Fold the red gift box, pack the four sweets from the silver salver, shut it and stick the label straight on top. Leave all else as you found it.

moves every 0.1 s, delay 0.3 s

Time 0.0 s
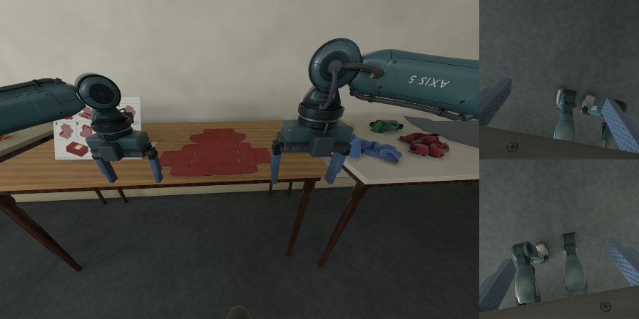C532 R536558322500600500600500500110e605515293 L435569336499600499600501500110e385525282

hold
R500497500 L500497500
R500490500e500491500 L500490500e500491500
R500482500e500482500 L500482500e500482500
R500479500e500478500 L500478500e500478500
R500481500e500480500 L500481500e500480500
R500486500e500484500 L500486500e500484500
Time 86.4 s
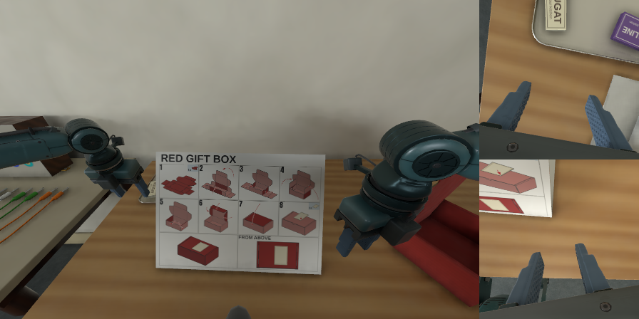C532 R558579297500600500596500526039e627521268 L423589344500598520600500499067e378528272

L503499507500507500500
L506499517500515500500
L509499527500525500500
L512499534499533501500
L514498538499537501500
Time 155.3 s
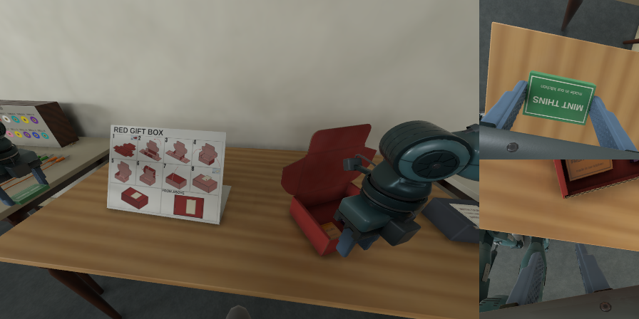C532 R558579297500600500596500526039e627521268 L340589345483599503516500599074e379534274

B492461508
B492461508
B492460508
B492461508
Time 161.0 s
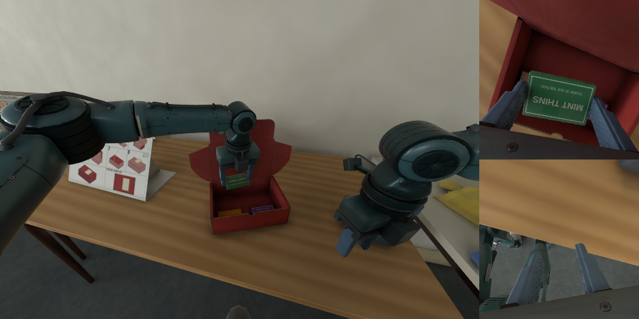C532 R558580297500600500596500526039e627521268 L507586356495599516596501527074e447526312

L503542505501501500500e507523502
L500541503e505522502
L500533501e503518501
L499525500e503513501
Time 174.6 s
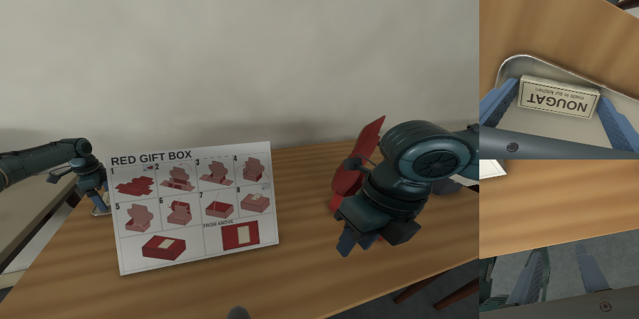C532 R558579297500600500596500526039e627521268 L378614363500600500458500591096e390544290

hold
L500500500500500500496
hold
L500500500500500500496
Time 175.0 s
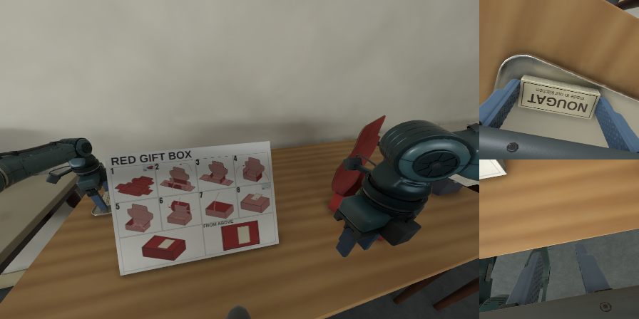C532 R558579297500600500596500526039e627521268 L378614363500600500458500591089e390544290

hold
L500499500500500500506
L500496500
L500492500
L500487500e500490499
L500483500
L500484500
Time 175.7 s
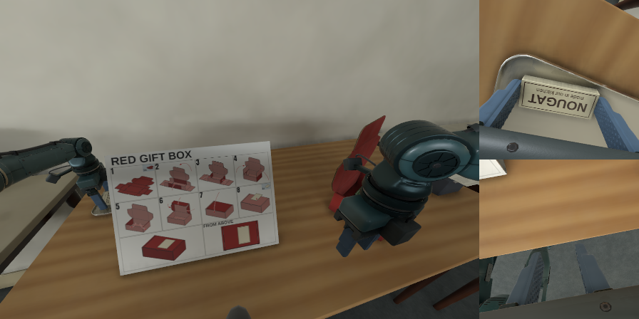C532 R558579297500600500596500526039e627521268 L378612363500600500458500591088e389543290

L500488500
L500493500
hold
hold
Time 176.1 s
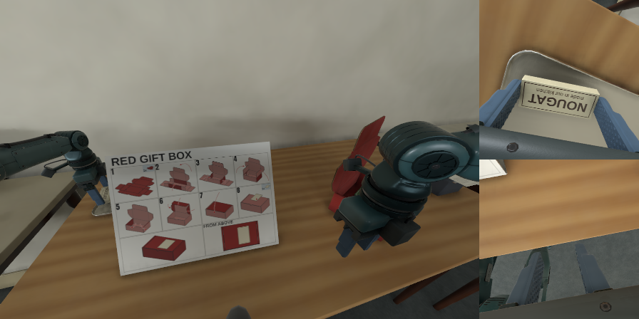C532 R558580297500600500596500526039e627521268 L378606363500600500458500591088e389539289

hold
L500492500
L500482500
L500473500
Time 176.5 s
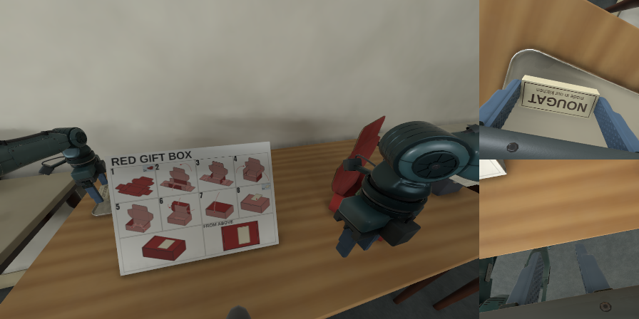C532 R558580297500600500596500526039e627521268 L378605363500600500458500591088e389539289

L500468500
L500472500
L501480500
L500490500
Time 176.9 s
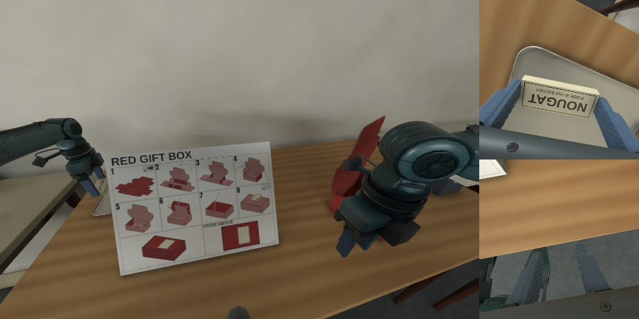C532 R558580297500600500596500526039e627521268 L378594363500600500458500591088e389535289

hold
hold
hold
hold
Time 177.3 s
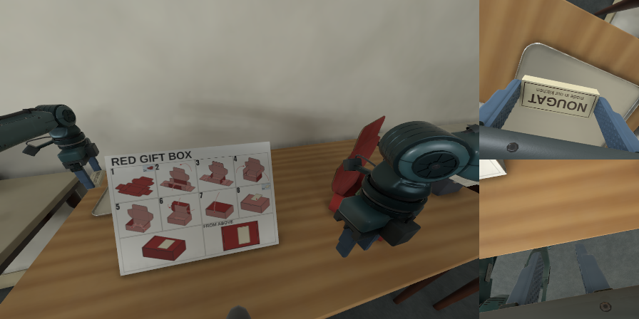C532 R558580297500600500596500526039e627521268 L378589363500600500458500591088e389533289

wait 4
B500497502
B499494506
B498490509
L500500500 B497487512
B497484515
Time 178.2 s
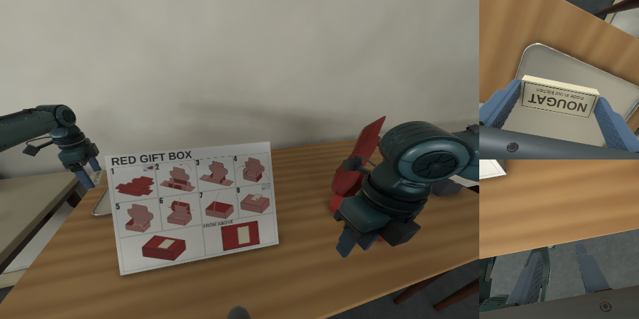C532 R558580297500600500596500526039e627521268 L378589363500600500458500591088e389533289

B497481518
B497478520
B496475522
B496473524
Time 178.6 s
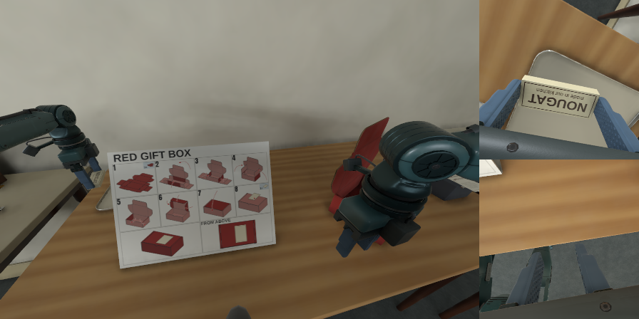C532 R558580297500600500596500526039e627521268 L378589363500600500458500591088e389533289

B495471527
B495469529
B495467530
B495465532
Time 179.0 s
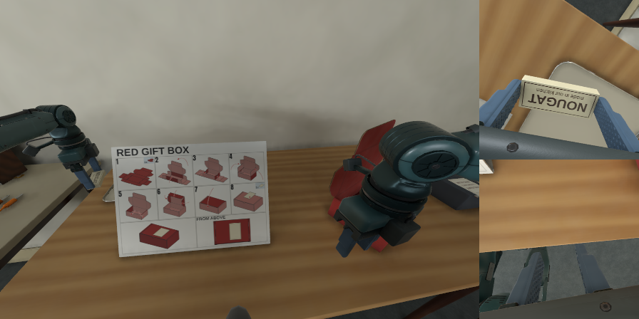C532 R558580297500600500596500526039e627521268 L378589363500600500458500591088e389533289

B494464533
B494463534
B494462534
B495462535
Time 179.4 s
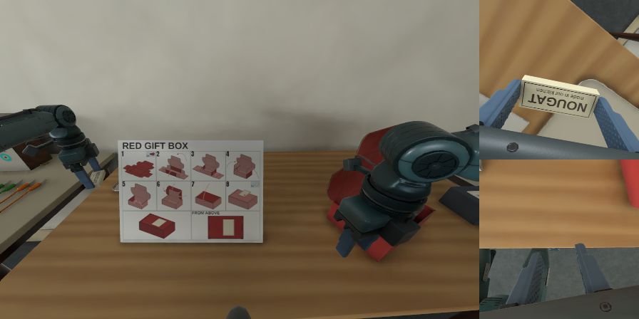C532 R558580297500600500596500526039e627521268 L378589363500600500458500591088e389533289

B495462536
B494462536
B494462535
B494462534
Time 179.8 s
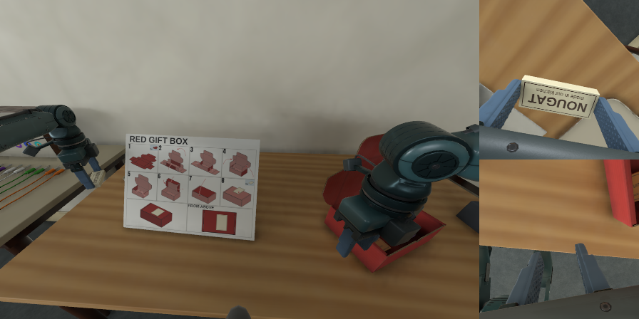C532 R558580297500600500596500526039e627521268 L378589363500600500458500591088e389533289

B494463533
B495465532
B495466531
B495468529
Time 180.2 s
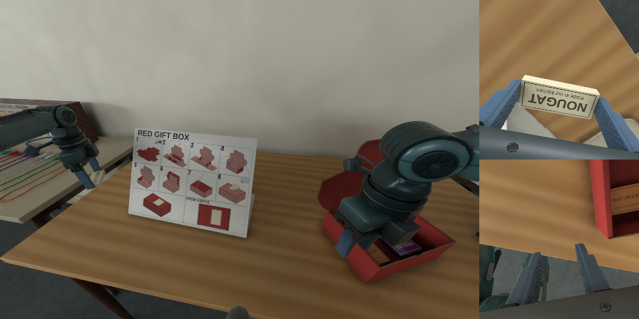C532 R558580297500600500596500526039e627521268 L378589363500600500458500591088e389533289

B495470528
B496472526
B496474523
B496477521
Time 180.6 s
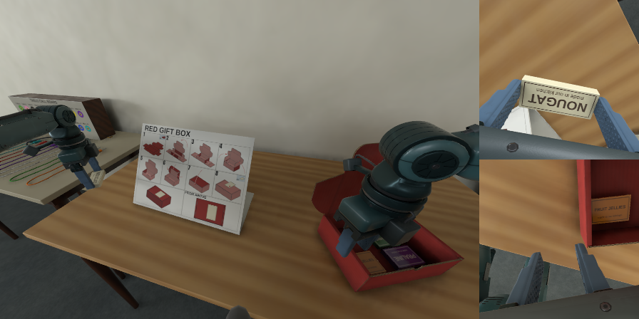C532 R558580297500600500596500526039e627521268 L378589363500600500458500591088e389533289

B496480519
B497483516
B498486513
B498489510
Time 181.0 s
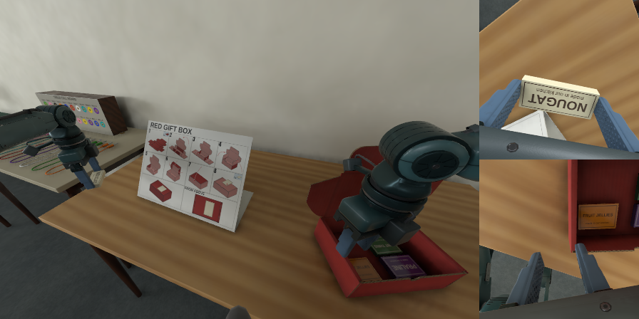C532 R558580297500600500596500526039e627521268 L378589363500600500458500591088e389533289

B499492507
B499496504
B499498501
B499498500
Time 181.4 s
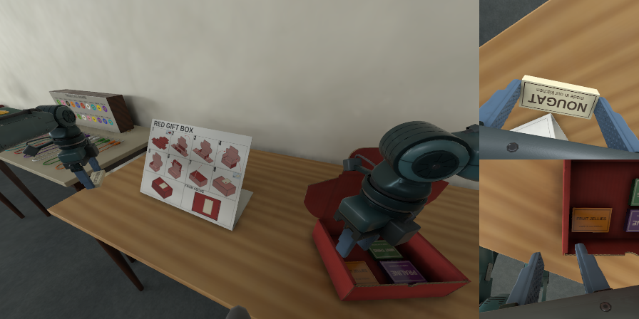C532 R558580297500600500596500526039e627521268 L378589363500600500458500591088e389533289

B497494500
B495490500
B493487500
B491484500
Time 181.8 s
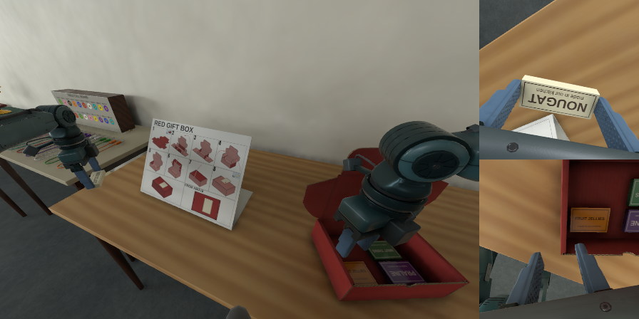C532 R558580297500600500596500526039e627521268 L378590363500600500458500591088e389533289

B489480500
B488477500
B486474499
B485472499
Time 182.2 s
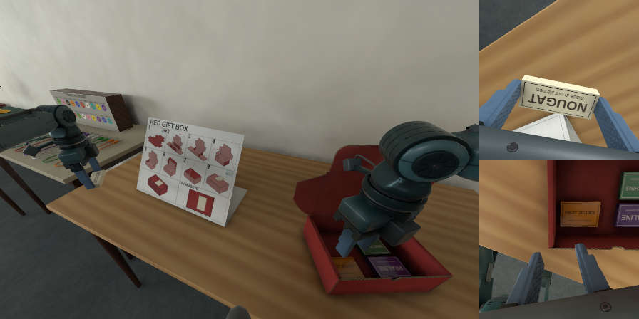C532 R558580297500600500596500526039e627521268 L378589363500600500458500591088e390533289

B484469500
B483467500
B481466500
B480465499
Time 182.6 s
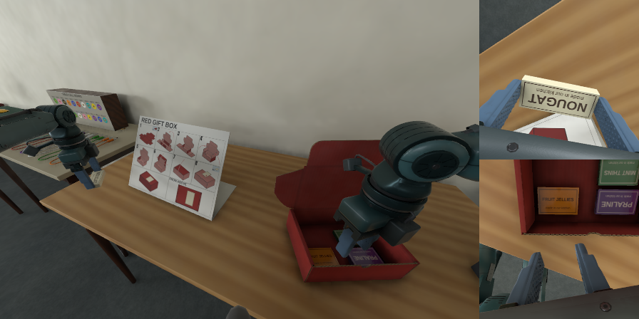C532 R558580297500600500596500526039e627521268 L378589363500600500458500591088e389533289

B480463499
B480462499
B480462500
B480462500
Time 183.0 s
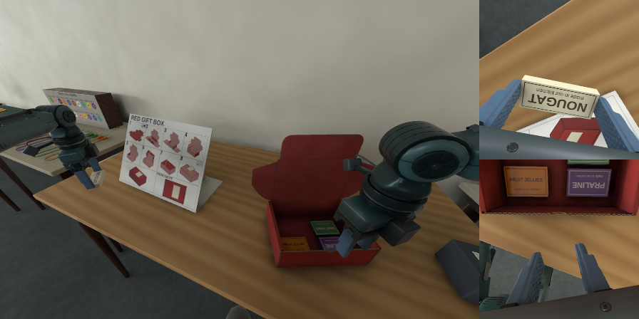C532 R558580297500600500596500526039e627521268 L378589363500600500458500591088e389533289

B480463500
B480463499
B480464499
B481465500
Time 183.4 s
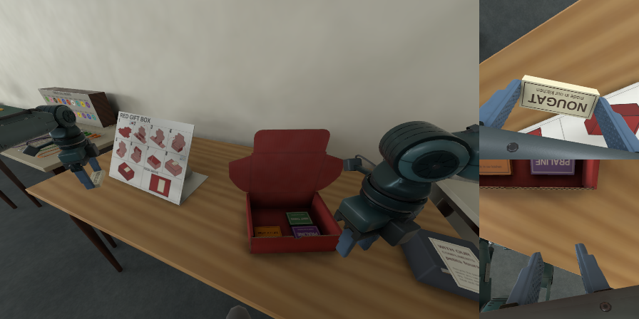C532 R558580297500600500596500526039e627521268 L378589363500600500458500591088e389533289

B482467500
B484469499
B485472499
B486474500
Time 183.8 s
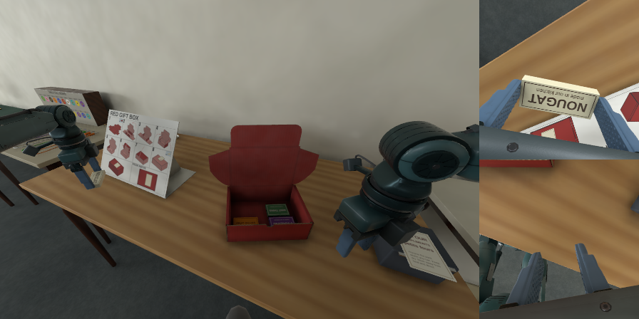C532 R558580297500600500596500526039e627521268 L378589363500600500458500591088e389533289

B487477500
B489480500
B491483500
B493486500
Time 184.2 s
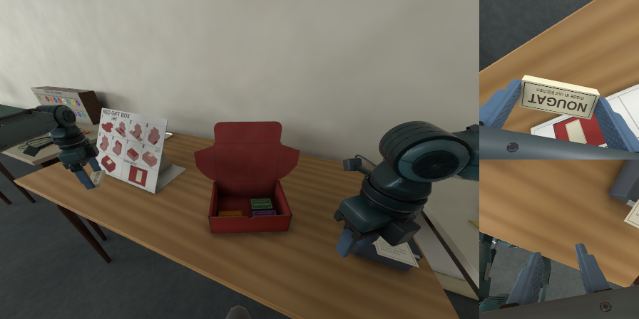C532 R558580297500600500596500526039e627521268 L378589363500600500458500591088e389533289

B494489500
B496493500
hold
hold
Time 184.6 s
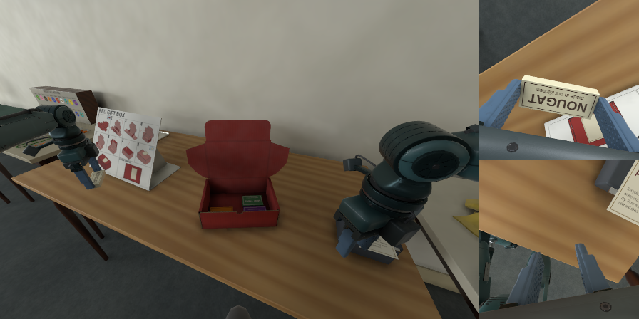C532 R558580297500600500596500526039e627521268 L378589363500600500458500591088e389533289

L512500498500506500500
L527499495500513500500
L542499492500521500500
L553499490500527500500
